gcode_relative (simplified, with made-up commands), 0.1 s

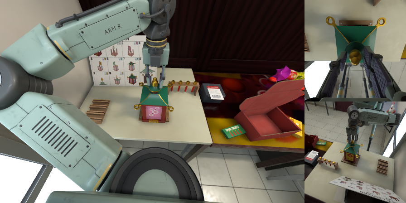R 588 18 241, -1 1 -100, 1 -100 -1, 38. Base. Camera 232 5 547, 63 4 -78, 7 -100 0

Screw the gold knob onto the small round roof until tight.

G91 G1 X0.0 Y-0.2 Z-0.5 A0.0 B0.1 C11.9 S38.3
